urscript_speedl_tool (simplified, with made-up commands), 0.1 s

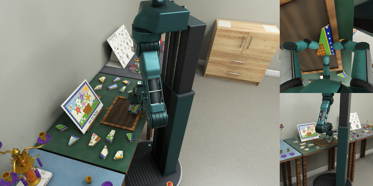R -15 916 975, -1 100 3, 49 4 -87, 41, tips 0 -31 137, 24 14 137, -23 13 137. Base. Camera 952, 1 62 79, 100 -2 0

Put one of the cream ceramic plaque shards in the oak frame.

speedl(in_tool([0.001, 0.002, 0.023, -0.09, 0.04, 0.00]), a=5)
rq_move(210)
set_thumb([0.000, 0.000, 0.000])
set_index([0.000, 0.000, -0.010])
set_middle([0.000, 0.000, 0.000])
set_base([0.000, 0.000, 0.00])
